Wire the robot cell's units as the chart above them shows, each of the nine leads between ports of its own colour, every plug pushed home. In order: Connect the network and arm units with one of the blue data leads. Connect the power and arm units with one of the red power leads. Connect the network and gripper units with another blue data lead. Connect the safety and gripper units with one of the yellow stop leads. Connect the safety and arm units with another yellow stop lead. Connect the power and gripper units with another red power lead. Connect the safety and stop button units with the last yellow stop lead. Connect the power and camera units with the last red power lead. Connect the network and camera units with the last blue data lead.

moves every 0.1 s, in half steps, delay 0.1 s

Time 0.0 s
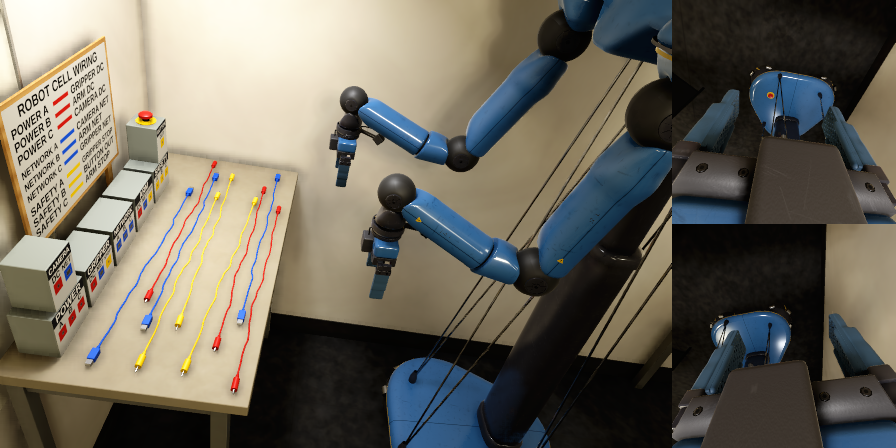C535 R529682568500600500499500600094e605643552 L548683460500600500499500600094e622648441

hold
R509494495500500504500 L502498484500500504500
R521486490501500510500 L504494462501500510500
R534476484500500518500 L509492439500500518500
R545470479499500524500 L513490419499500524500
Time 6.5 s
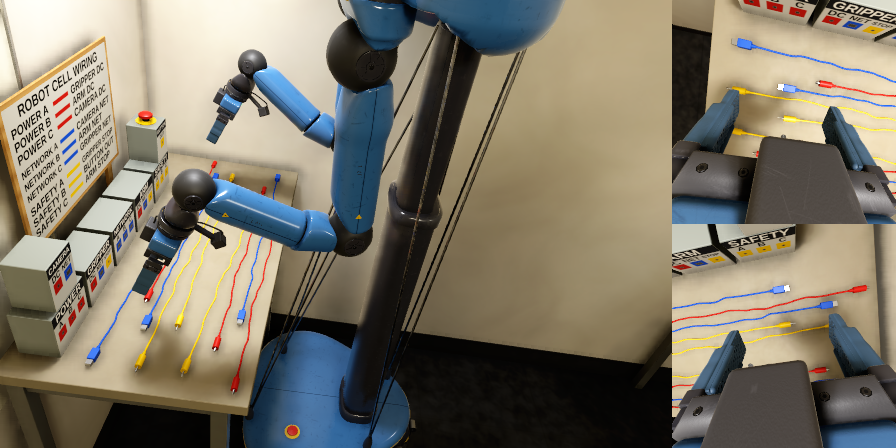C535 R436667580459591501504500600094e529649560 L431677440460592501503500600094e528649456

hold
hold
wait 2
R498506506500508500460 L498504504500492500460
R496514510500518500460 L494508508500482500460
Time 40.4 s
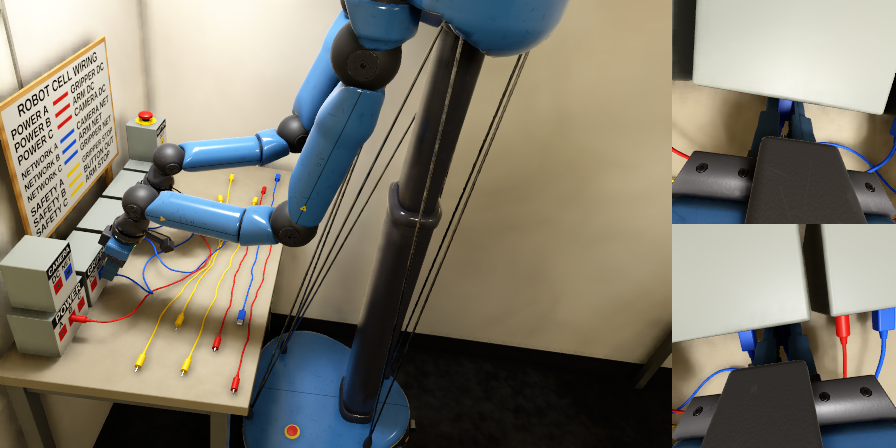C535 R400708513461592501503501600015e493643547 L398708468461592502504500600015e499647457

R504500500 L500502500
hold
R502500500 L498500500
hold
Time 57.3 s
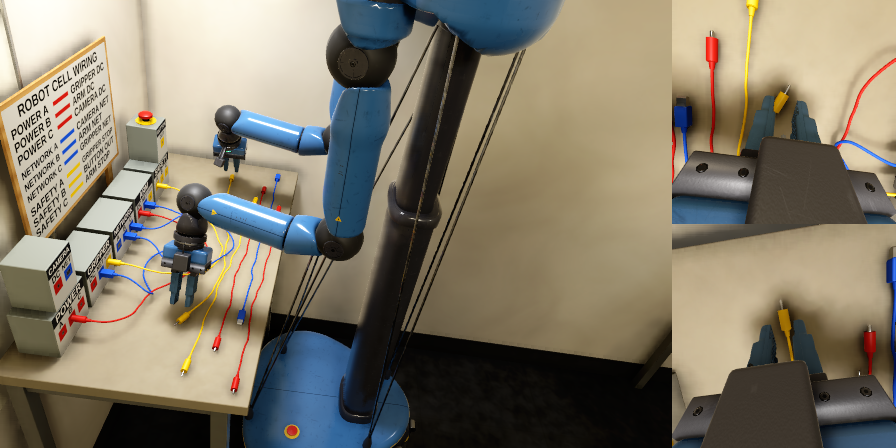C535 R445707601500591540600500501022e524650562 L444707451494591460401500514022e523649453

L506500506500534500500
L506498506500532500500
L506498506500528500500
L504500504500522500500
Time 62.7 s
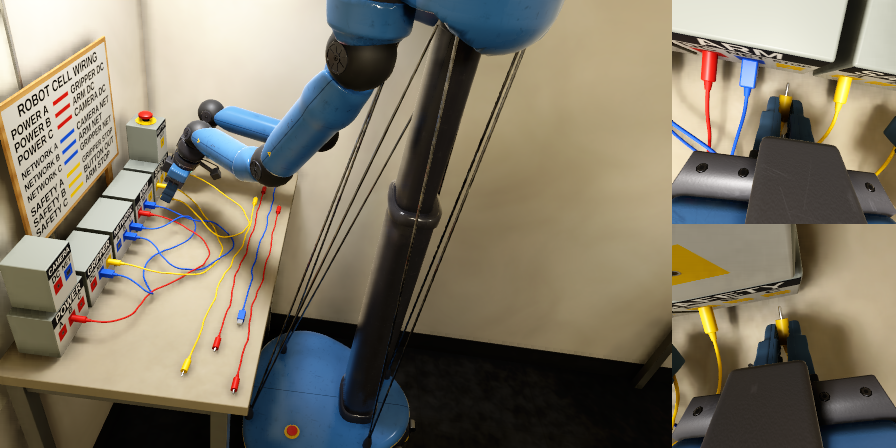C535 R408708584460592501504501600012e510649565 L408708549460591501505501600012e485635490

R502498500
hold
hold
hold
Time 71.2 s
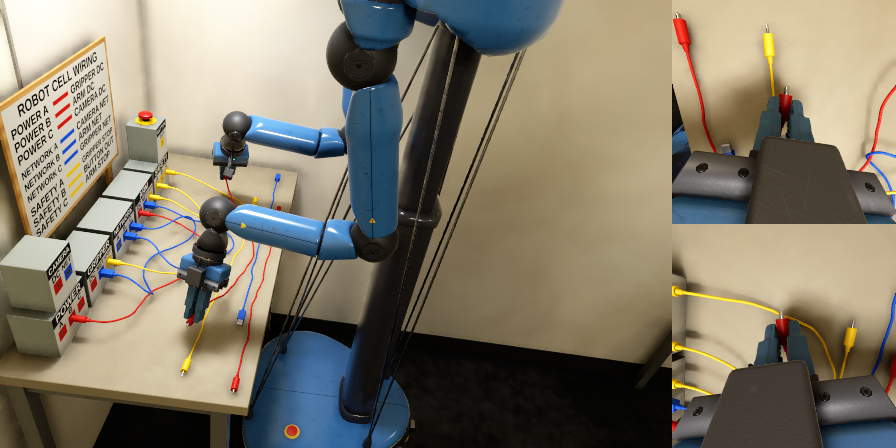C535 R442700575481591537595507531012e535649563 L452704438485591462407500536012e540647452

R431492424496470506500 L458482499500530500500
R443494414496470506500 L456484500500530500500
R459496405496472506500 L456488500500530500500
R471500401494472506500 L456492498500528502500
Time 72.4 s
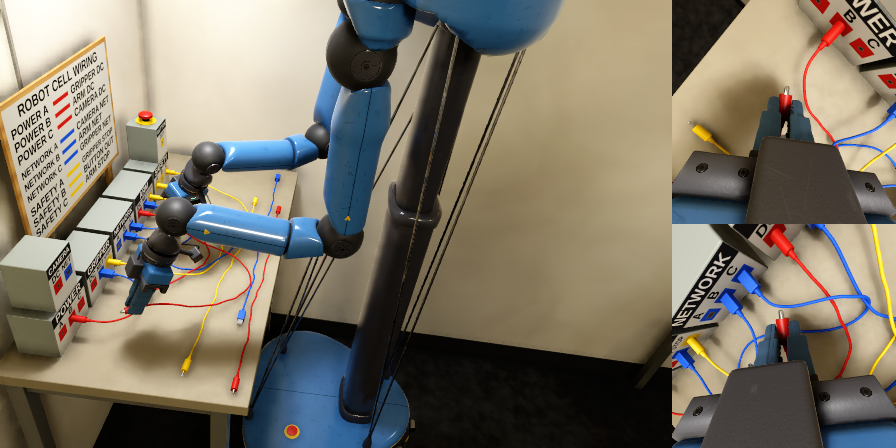C535 R419699510455589505553522582012e512649555 L422698434464591481452500588012e523650455

R486504396494470502500 L469504471498530500500
R484502396492470502500 L473506469498530500500
R486502394492470502500 L473508469500528500500
R486504396492472502500 L473510471500528500500
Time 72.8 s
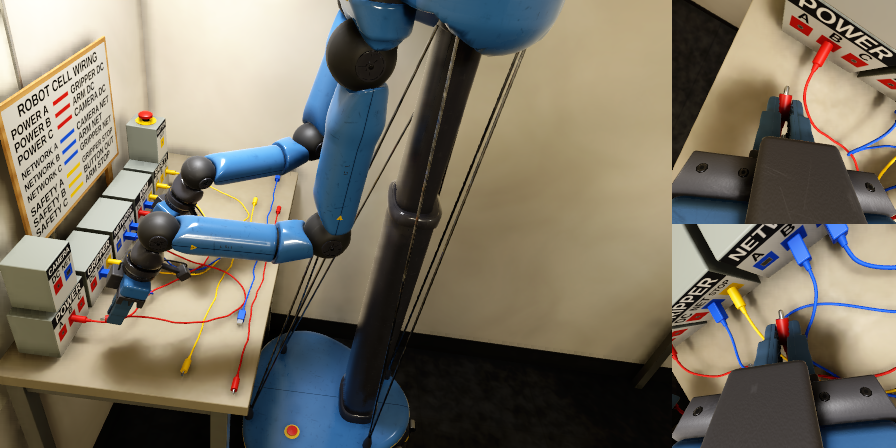C535 R416700487453588491533527590012e504646546 L415700427460591489474500597012e517650454

R484506398492472502500 L469512475500530500500
R478508401494470500500 L467516481500530500500
R465518415494472500500 L464518487500526500500
R454526438494478500500 L464520493498522500500
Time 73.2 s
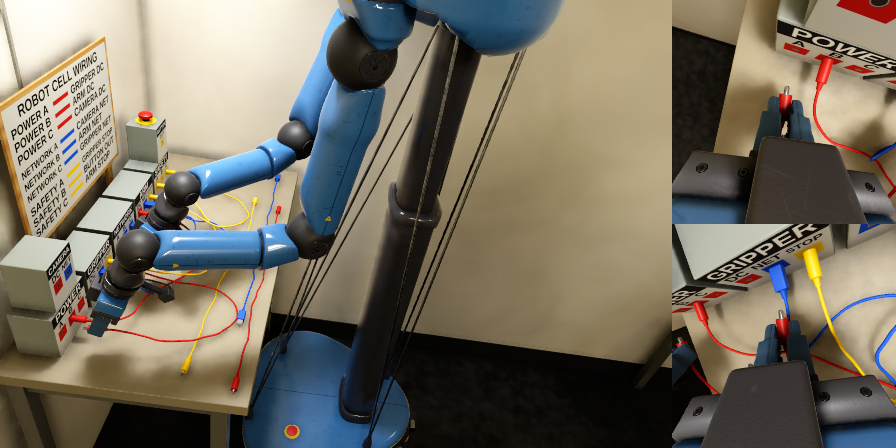C535 R411702464456587477512532594012e495641535 L408703422459591499496500600012e509649451

R453528470494486500500 L466520499498512500500
R460524493 L470518501
R476514505 L482510503
hold
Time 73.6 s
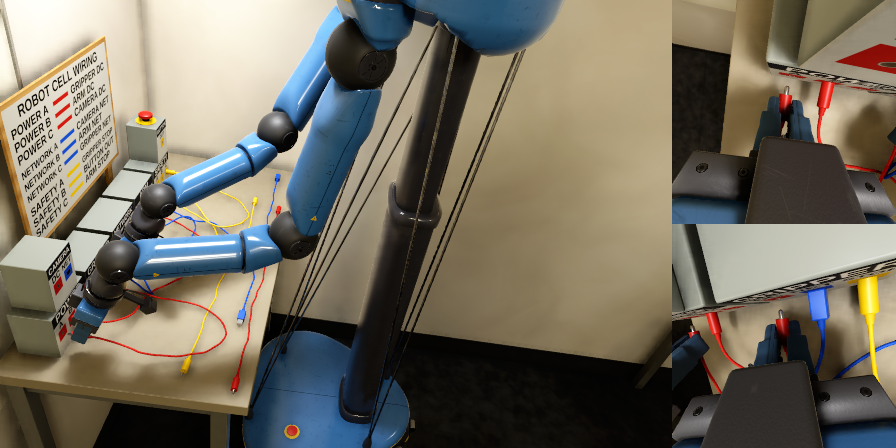C535 R402708457458586470504535594012e484633527 L401708421459591501504501600012e501648448

hold
hold
hold
hold
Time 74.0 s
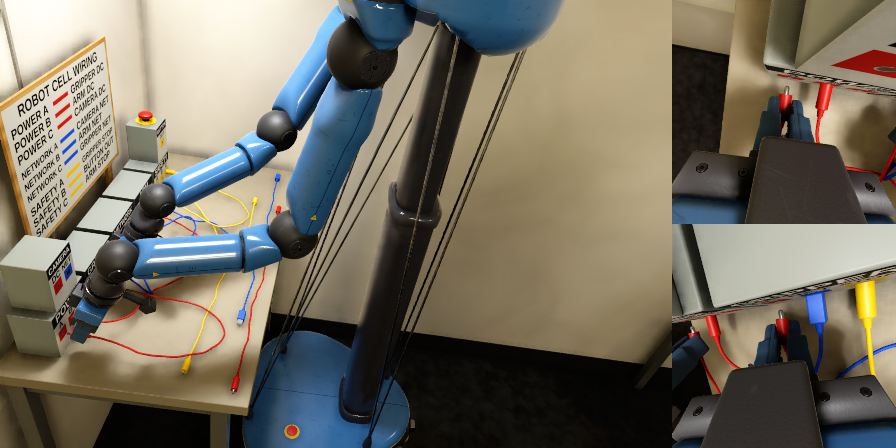C535 R402708458458586470504535594012e483633526 L401708422459591501504501600012e500648448

R494500500 L494502502
R490498498 L490504504
R486498498 L486502502
R484500501 L484500501
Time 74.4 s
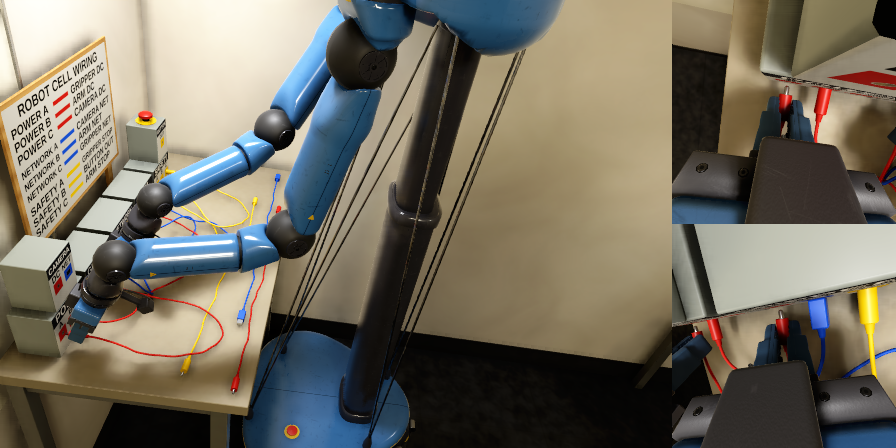C535 R400708458458586470504535594012e482632526 L399708422459591501504501600012e499647447

R484498501 L484498501
R482500501 L478500501500500500500
R474500501 L472500501
R466500501 L468500501
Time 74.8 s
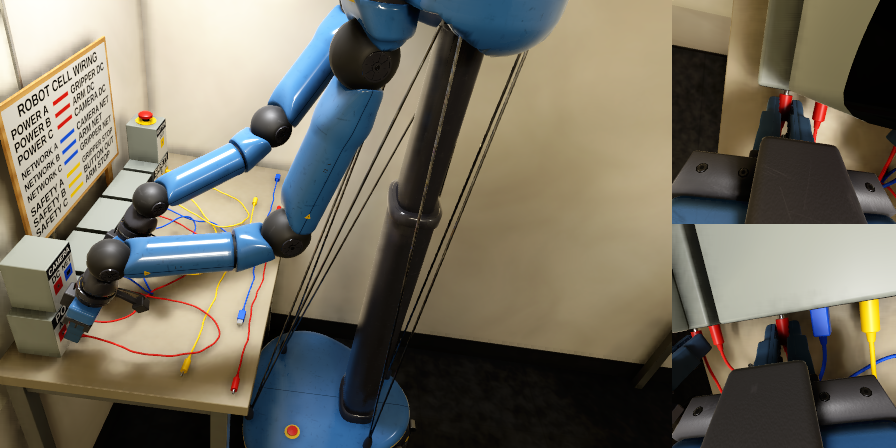C535 R399708457459586470504534594012e479629524 L397708422460592501504500600012e496647447

R468500501 L470500499
L472500499
hold
R480500501 L480500501
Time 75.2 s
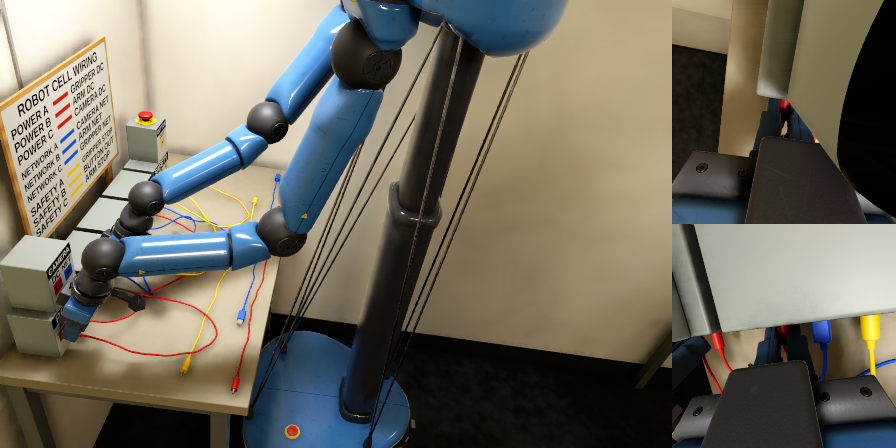C535 R397708458460587470504534594012e476627523 L396708422461592501504500600012e494646446

R490500500 L490500500
R500500500 L500500500
R502500502 L502500500
R500500502
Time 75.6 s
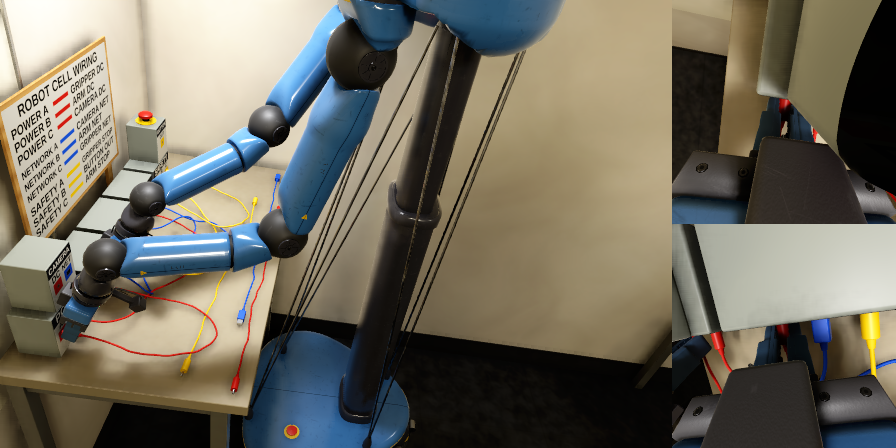C535 R397708458459586470504534594012e478629524 L396708422460592501504500600012e495646447

hold
hold
R500500500500500500500 B500500500
hold
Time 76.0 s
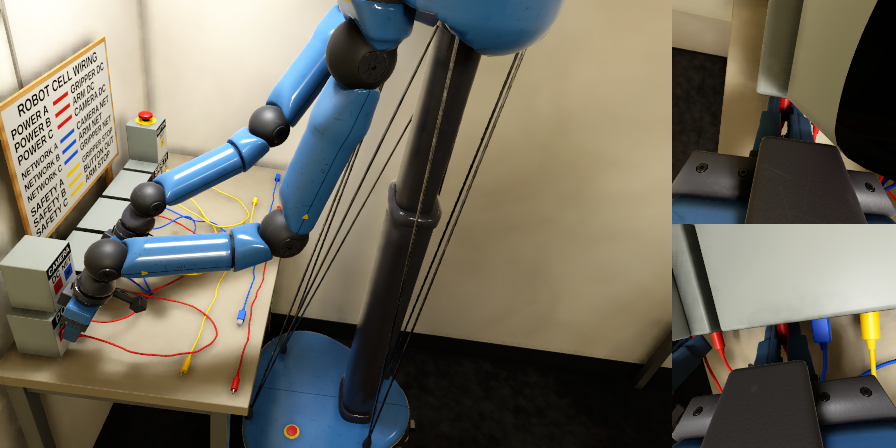C535 R397708458458586470504535594012e478629524 L396708422459591501504500600012e496647447

hold
hold
R500500500500500500510 L498500502500500500510
hold
hold
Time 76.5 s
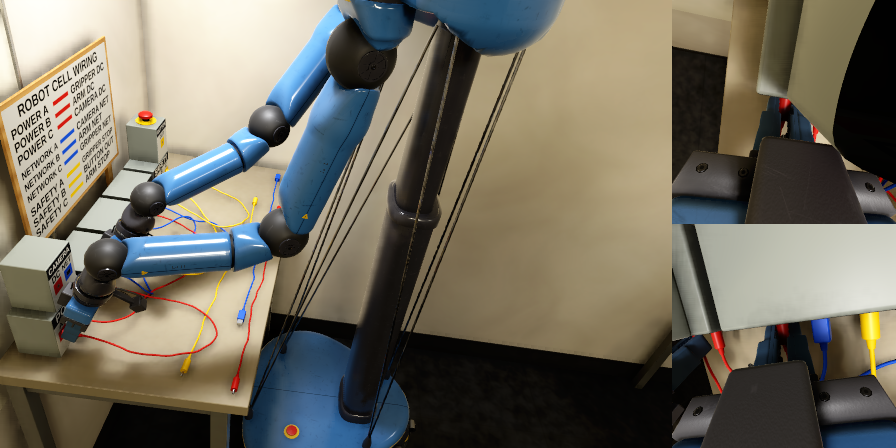C535 R397708458459586470504535594012e478629524 L396708422459591501504501600012e496647447

hold
hold
hold
R506490500 L506492498
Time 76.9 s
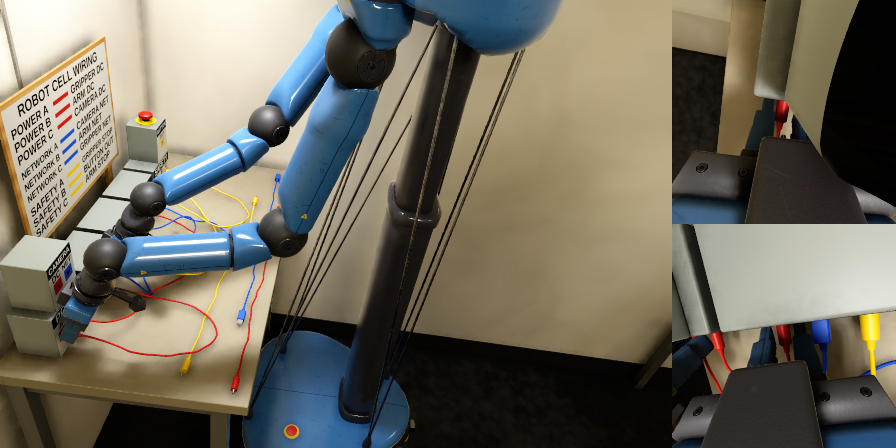C535 R397708458459586470504535594022e478629524 L396708423459591501504501600022e495647447

R514470499502504500500 L514474497500498500500
R530452501504508500500 L522462497500494500500
R550444506504518500500 L526460497500482500500
R565450520506530500500 L530464497500474500500
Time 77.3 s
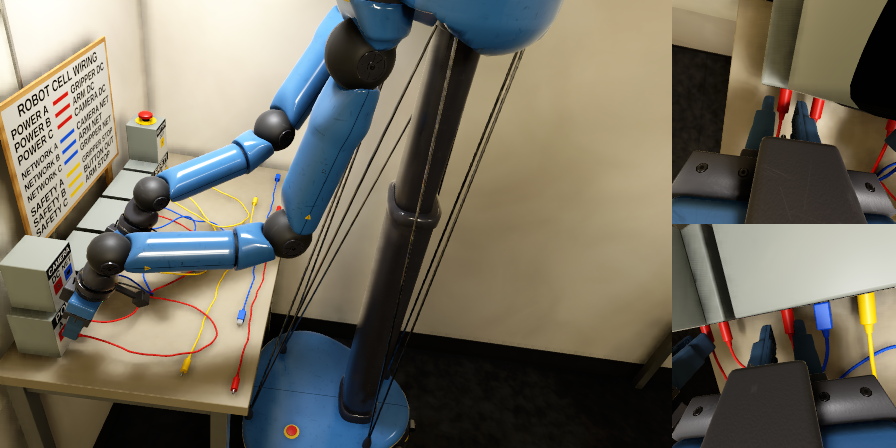C535 R401702457458586472507533594022e483633526 L398703422459591500502501600022e498647448

R568466548508534500500 L534470497500470500500
R563484574508534498500 L538478497500470500500
R553498588508534498500 L540482497500470500500
R546504596508534498500 L544488498500468500500
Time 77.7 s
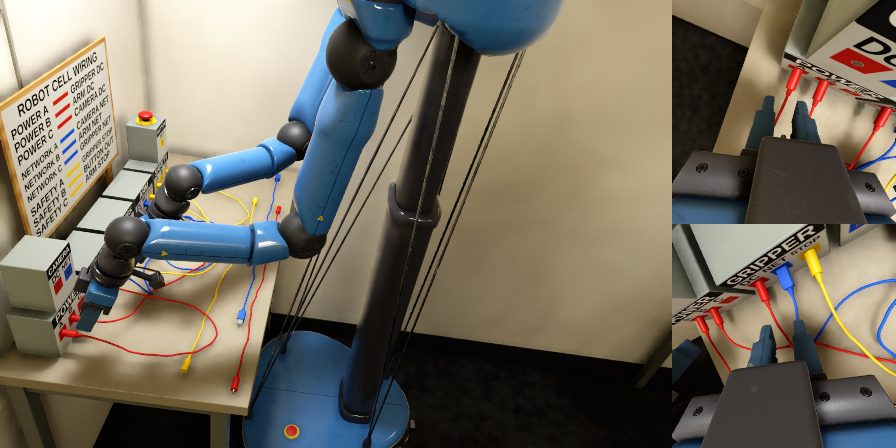C535 R415694467454588487529529591022e496641534 L406697421460591491480500598022e506649450

R544506598508534498500 L546494500500468500500
R546506598508534496500 L546498500500470498500
R546506596508534496500 L546500502500470498500
R546506596508534496500 L546502502500468500500
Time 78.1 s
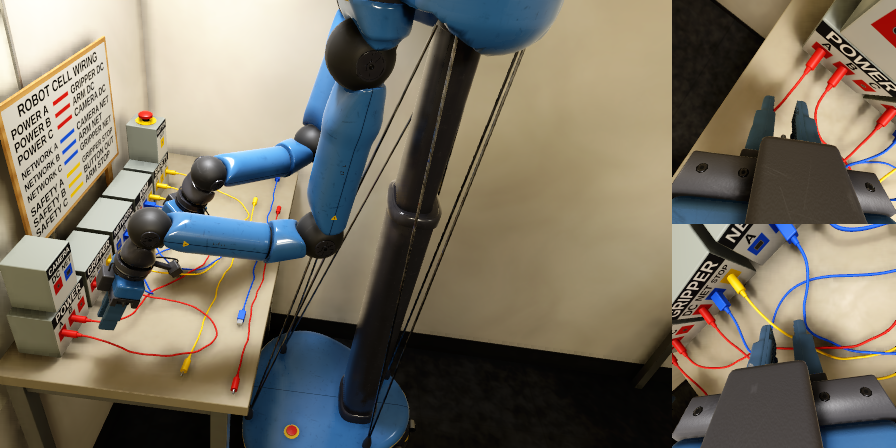C535 R425695488454589503552524582022e507647545 L416695421464591482457500590022e514650453

R546508596506536496500 L548504502500468500500
R548506598506536496500 L548506502500470500500
R548506598506534494500 L546506504500470500500
R548506596506534494500 L546504504500468500500
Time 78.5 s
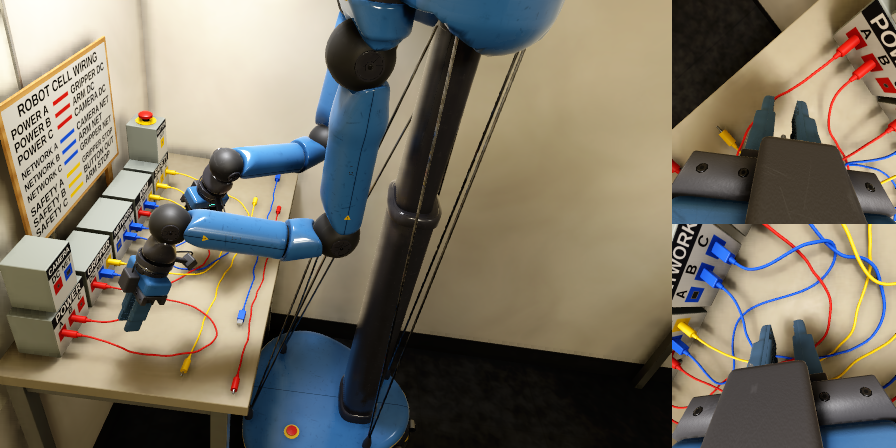C535 R436696510460590518572519567022e516649555 L427696421469591474436500577022e523650455

R547506594506534494500 L546506502500468500500
R548506596506534492500 L548508502500470498500
R549506594506534492500 L548506504500470498500
R549506594504534494500 L546506504500468500500
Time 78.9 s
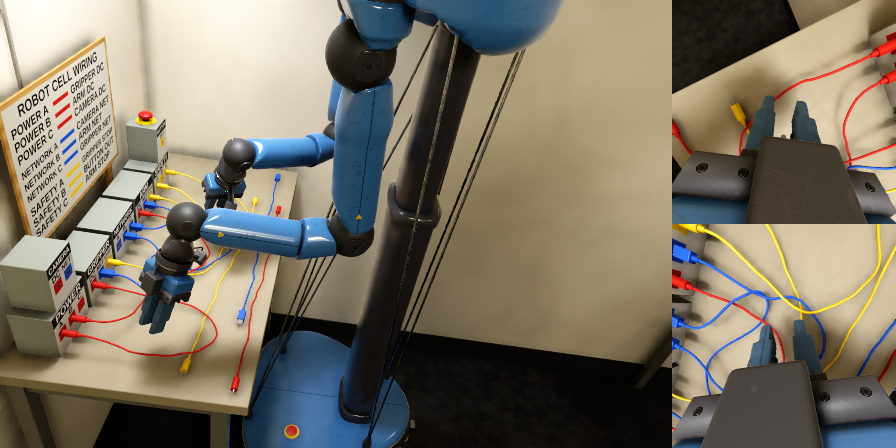C535 R446697531471591530588512547022e525650564 L437697422476591467419501559022e530649456

R549504594504534494500 L546510502500468500500
R549504592504534492500 L546512502500470500500
R549506590504534492500 L544518500502470500500
R547512590504534494500 L538522497500470500500
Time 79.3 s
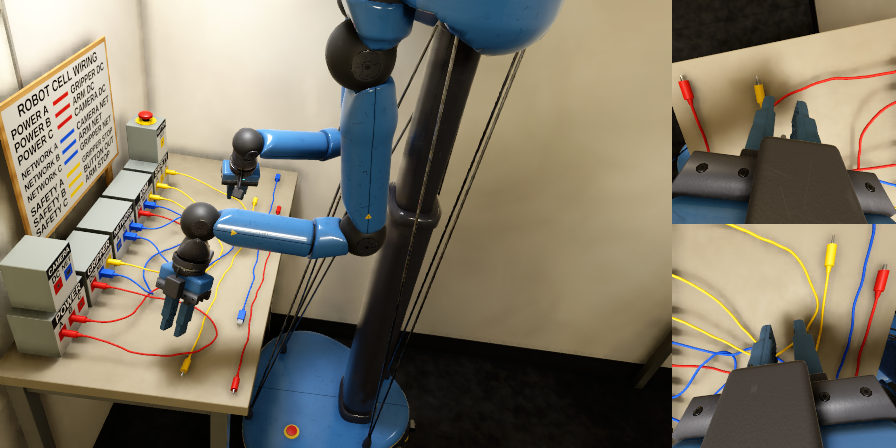C535 R457698552485591538597507523022e535648570 L448699423485591462408500538022e536648457

R541522583502532494500 L528528493500472498500
R533530569502528494500 L516530491500476500500
R520536545502522494500 L506524490500480500500
R509534524502514496500 L502518494500488500500
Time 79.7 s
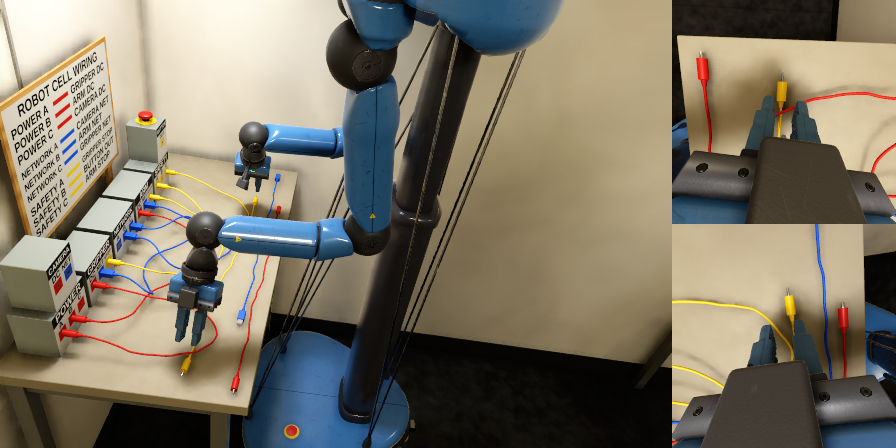C535 R467702570499591541600502499022e544647568 L454705422493591460402500517022e537648457

R502520508 L500508498500494500500
R500506502500502500500
hold
hold
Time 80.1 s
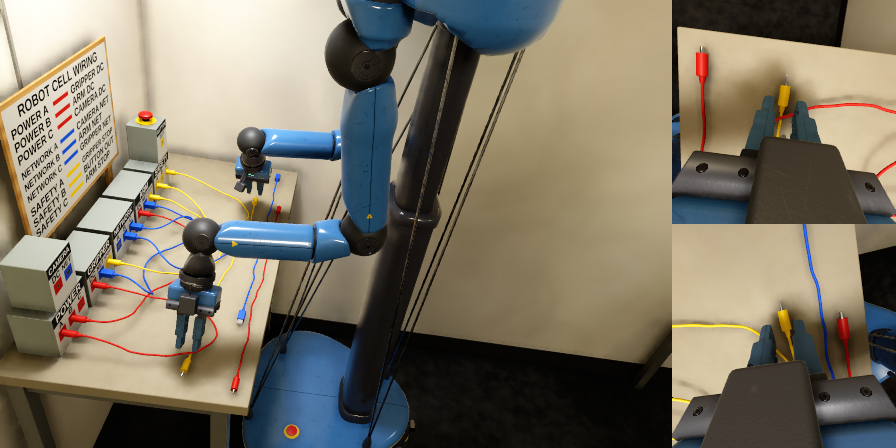C535 R468707573504591541600500492022e543647567 L454707421496591460401500511022e536648457

R500518506500494500500 L500518496500496500500
R500536510500488500500 L498536492500492500500
R500542510500488500500 L498542492500492500500
R500540508500492502500 L500538492
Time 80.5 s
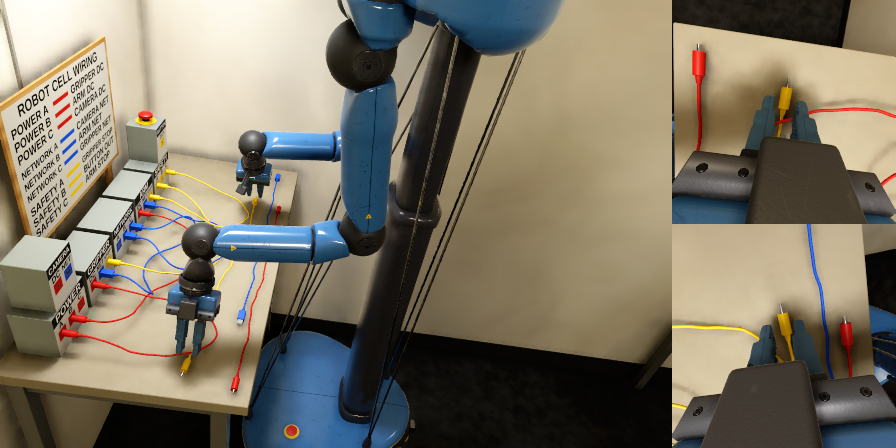C535 R468711574502591541600500496022e544647567 L454711420497591460400500508022e534648457

R500532504 L500530494500498500500
R500524502498498500500 L500522496
R500512500 L500512498
R500502500500500500500
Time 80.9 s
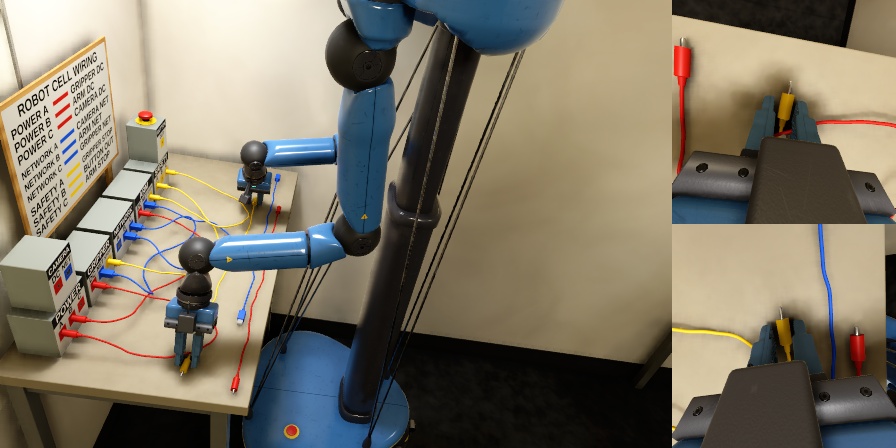C535 R468718575500591541600500500022e544647566 L454718419498591460400500506022e532648457

hold
R500502500500500500478 L500502500500500500478
hold
hold
hold
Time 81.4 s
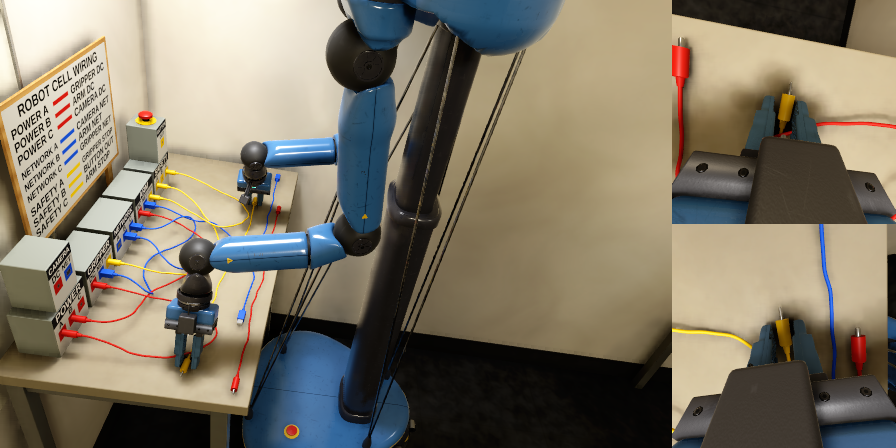C535 R468719575500591541600500500022e544647566 L454719419498591459400500506022e532648457

hold
hold
hold
hold
R488482496500498500500 L490480504500502500500
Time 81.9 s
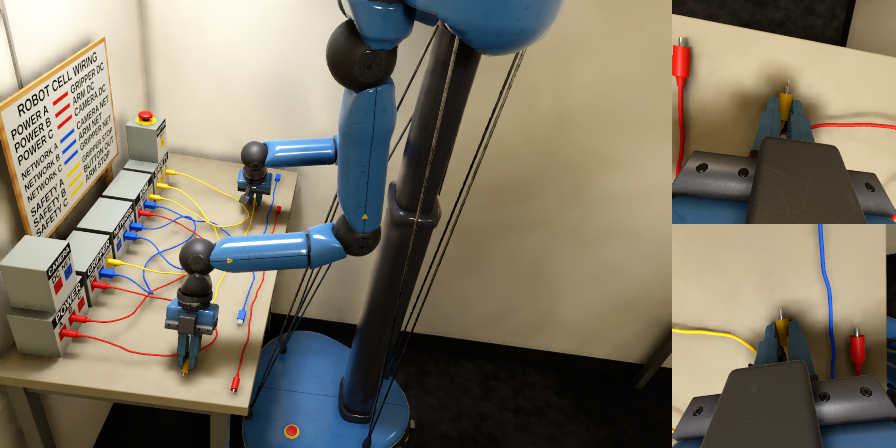C535 R468719575500591540600500500012e544647566 L454719419498591460400500506012e532648457

R478464493500494500500 L480454511500504502500
R474460493500484500500 L467436521500514502500
R474466495500474500500 L459428531500526502500
R474468495500470500500 L452428544502530504500
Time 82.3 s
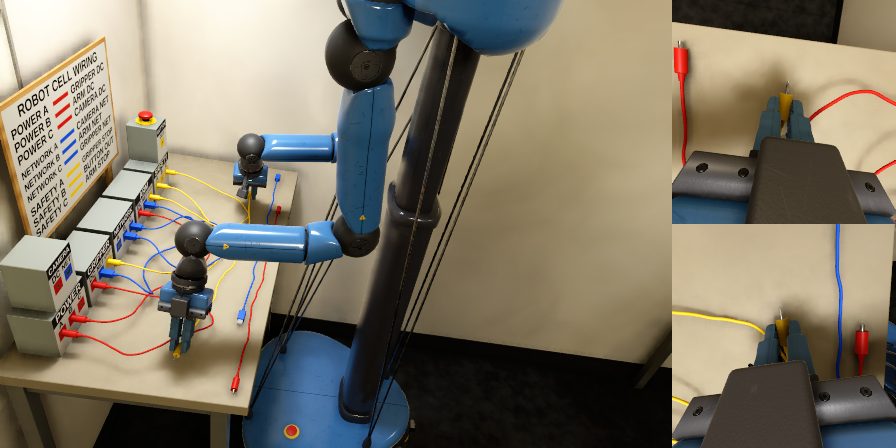C535 R463712574496591540600500510012e543647566 L448708422493591460401499514012e532649456

R470470495502468500500 L448434554502532504500
R466474497502468500500 L444442562502532504500
R462478497500468500500 L442448568502532504500
R458480500500466500500 L445454574502532504500
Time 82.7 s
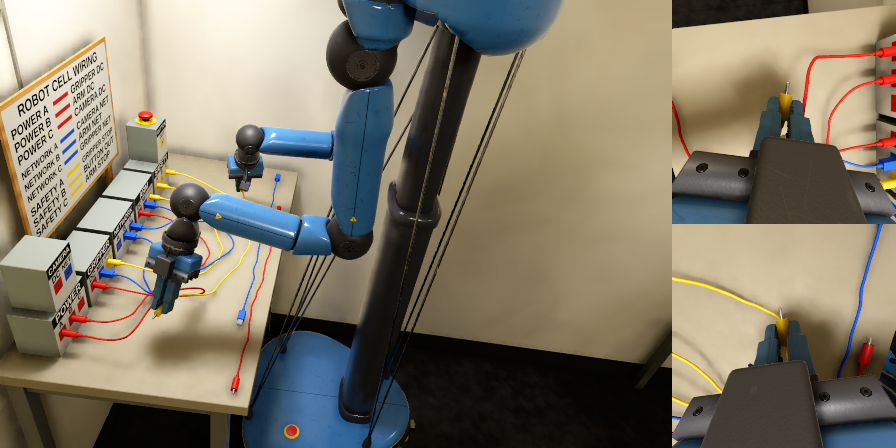C535 R456705573487591539594500534012e543647566 L437693435481591464407496537012e528649454

R458484500500466500500 L451458580502532504500
R460488499500468502500 L463466587504534504500
R460492501500468502500 L475472595504534504500
R458494504500468500500 L484478599504532504500
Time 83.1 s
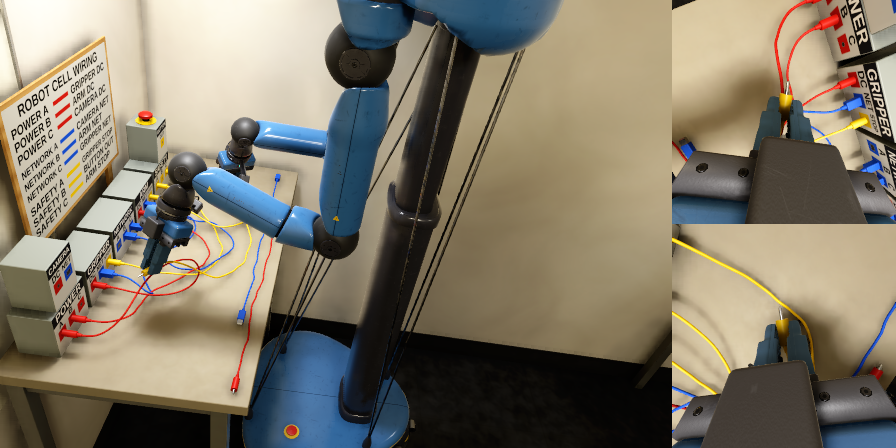C535 R447702573477591534582500557012e540648565 L427685454470591472420492560012e521650453

R458496504500468500500 L490484600504532504500
R458498502500468500500 L494488602504532504500
R456498502500468500500 L494488604504532504500
R458498502500466500500 L496488602504532502500
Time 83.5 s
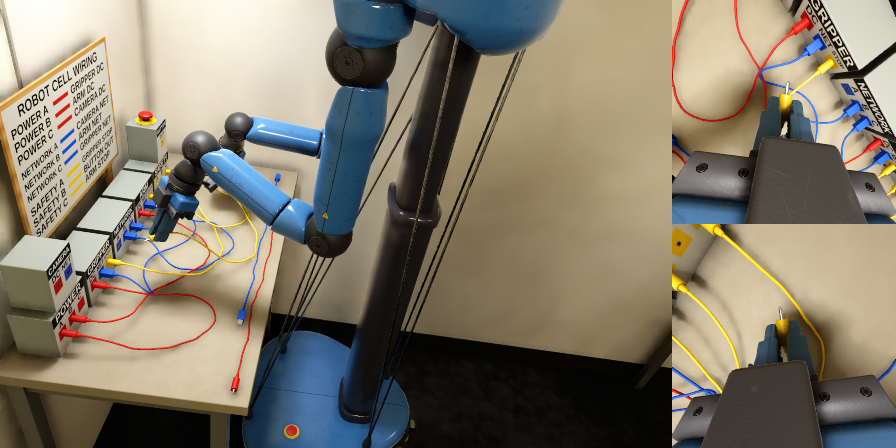C535 R437702573469591527566500575012e536649563 L425681477462591482438489577012e518650454

R458498504500466500500 L496488602506532502500
R458498504500468500500 L496488604506532502500
R458500502500468500500 L498488604504532502500
R460502501500468500500 L496486602504534502500
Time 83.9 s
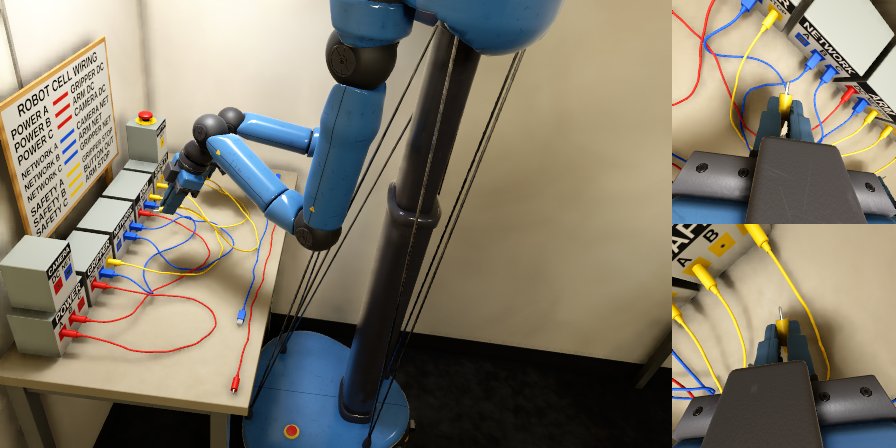C535 R428702574464591518544499590012e530649562 L424678500457590495459486590012e512649458

R460504501500468502500 L496488602506534500500
R460506499500468500500 L498488604506532500500
R460508499500468500500 L498486602506532502500
R460512499500470500500 L498486598506530502500
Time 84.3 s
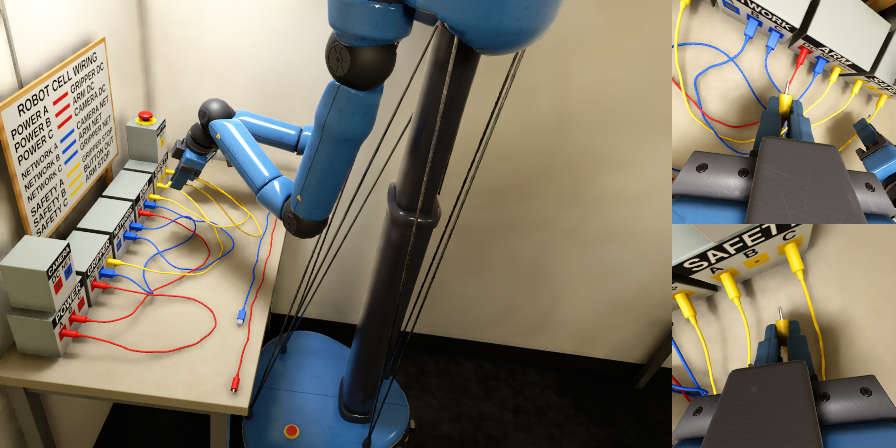C535 R418703574460591509520499598012e523650562 L423675523457590509483482597012e505648465

R462516501500474500500 L499488590504528500500
R462518501500484500500 L501492570504524500500
R466518501 L500494552504516500500
R480510499 L499496526502508500500
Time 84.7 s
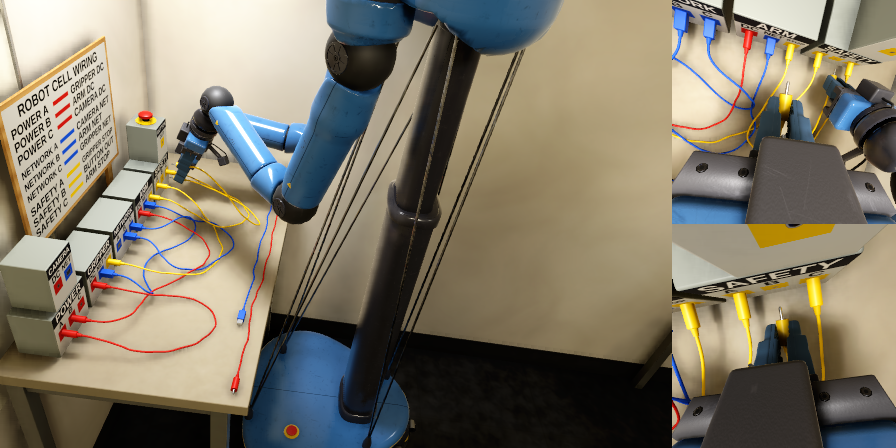C535 R410707574459591502504500600012e514649563 L423673541460589520502479598012e499646474

hold
R502498500
hold
hold
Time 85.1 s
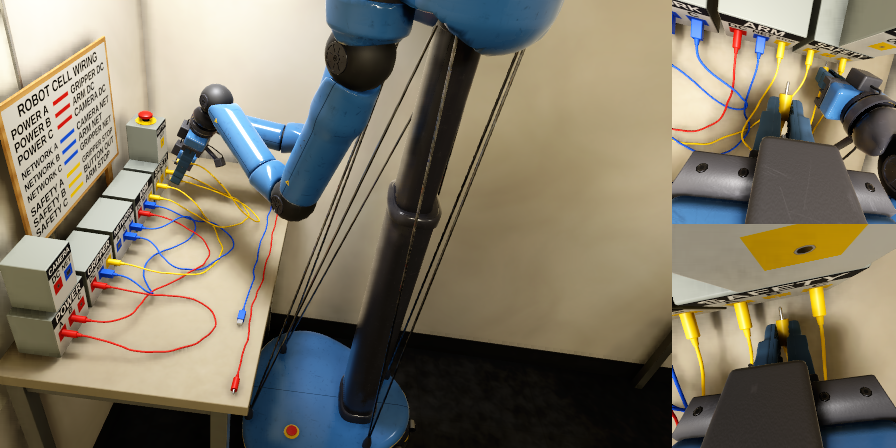C535 R408708574459591502505500600012e511649563 L423673543460589521504479598012e498645475

hold
R494500500
R488500498
R484500499
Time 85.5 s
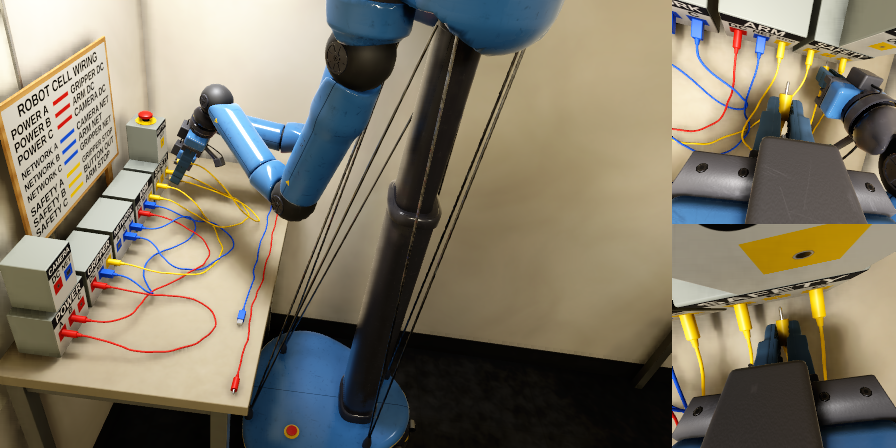C535 R407708574459591502505500600012e511649563 L423673543460589521504479598012e498645475

R484500501
R480498501
R476498501
R472500503
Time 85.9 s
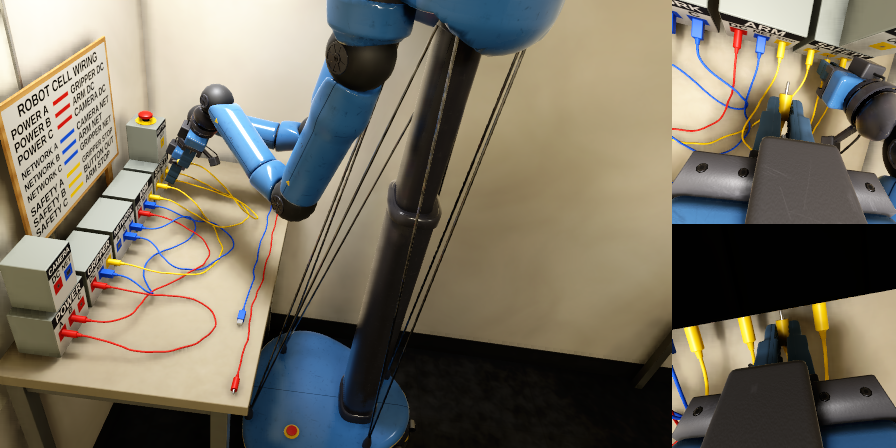C535 R404708574460592502505500600012e507648564 L423673543460589521504479598012e498645475

R470500503
R472500503
L496502502
R480500503500500504500
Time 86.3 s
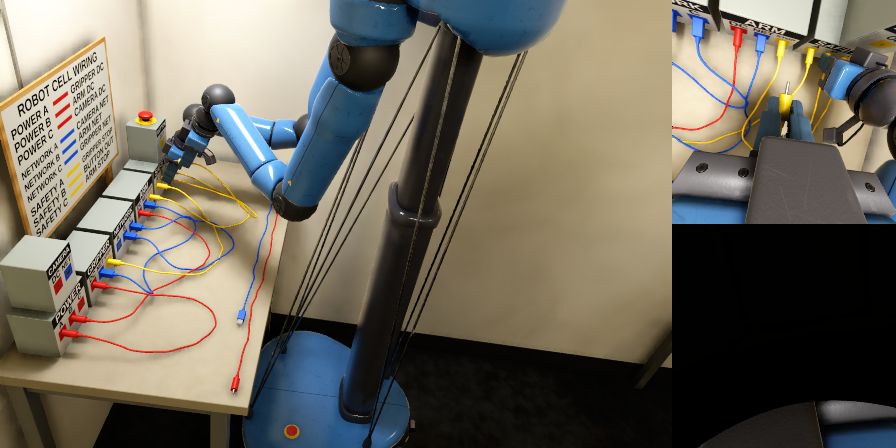C535 R402708574461592502504500600012e503648564 L424673543460589521504479598012e498645475

R482500503
R494500502
R504500500
R506500500
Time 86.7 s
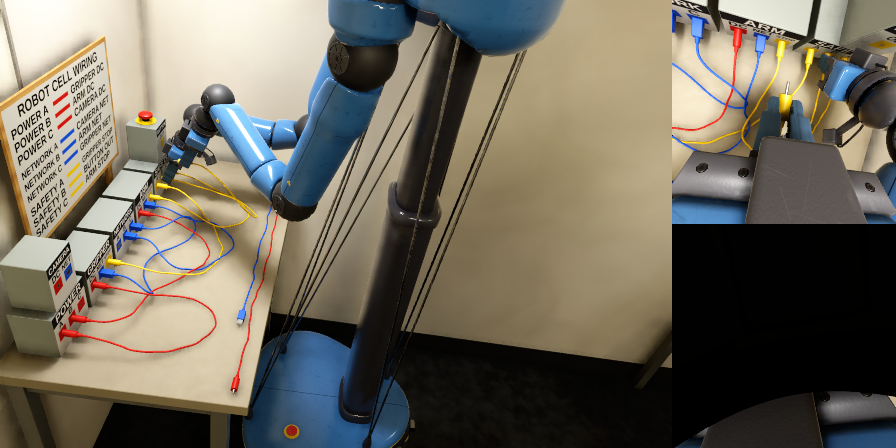C535 R402708574460592502504500600012e504648564 L423673543460589521504479598012e498645475

hold
hold
R504498500500500500510
hold
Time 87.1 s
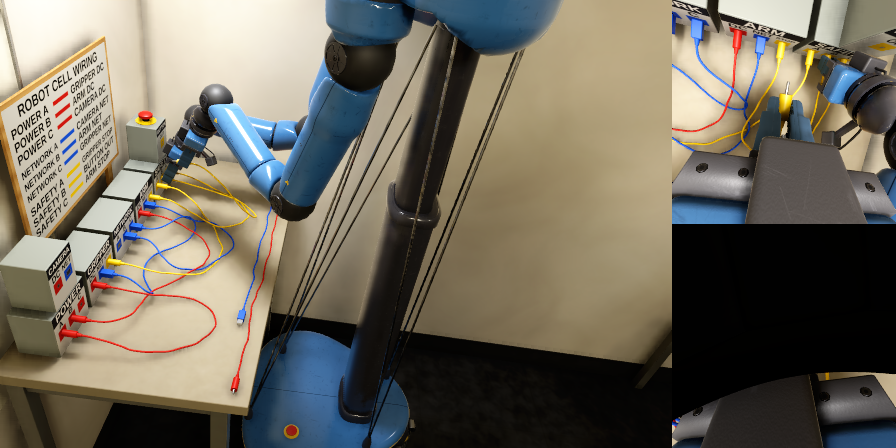C535 R402708574459591502504500600012e505648564 L423673543460589521504479598012e498645475

hold
hold
hold
hold
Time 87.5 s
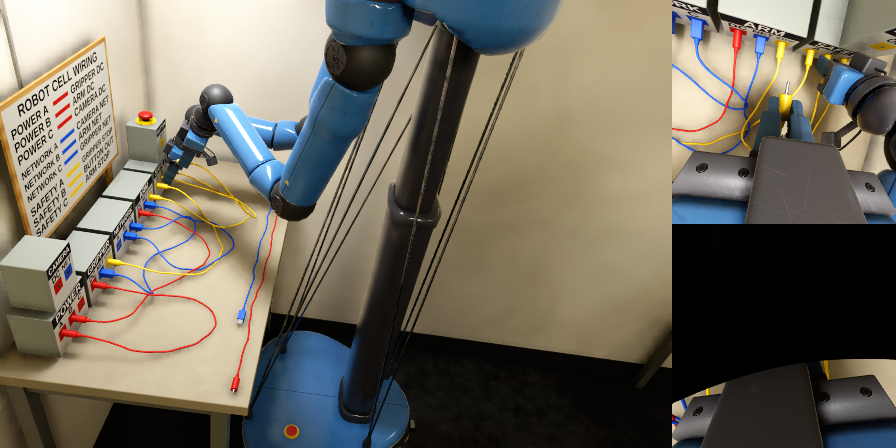C535 R403708574459591502504500600022e506648564 L423673543460589521504479598012e498645475

R502496500
R508478500500502500500
R520458499500504500500
R544450500500514500500
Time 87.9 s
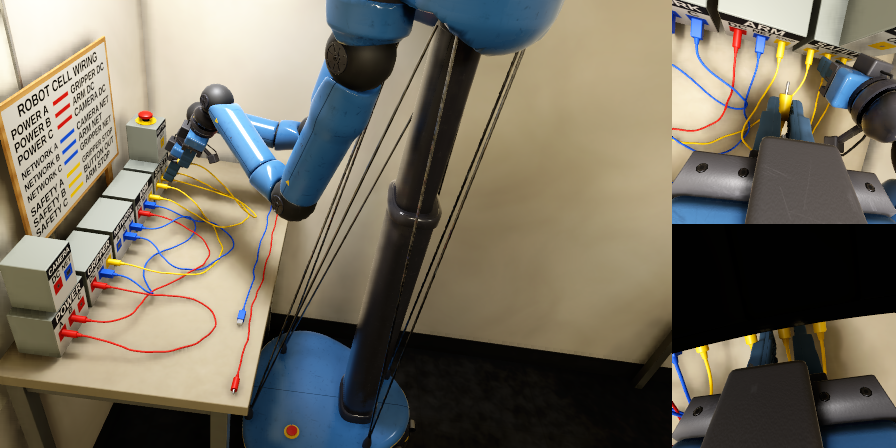C535 R404704574459591502505500600022e507648564 L423673543460589521504479598012e498645475

R568452500500524500500
R586462499500528500500
R594476499500528500500
R596486501500530500500
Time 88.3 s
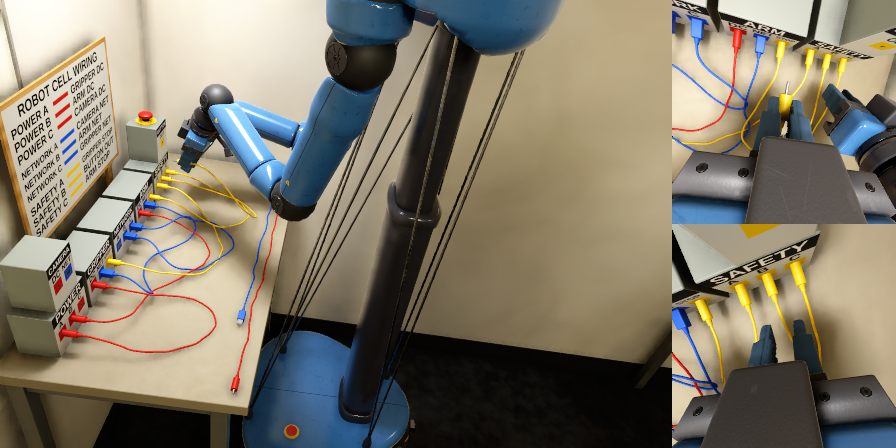C535 R420695574460591509523500597022e520650562 L423673543460589521504479598012e498645475

R596492501500532498500
R596498499500532498500
R592502501500534500500 L498500504
R582500501500534500500 L497500524
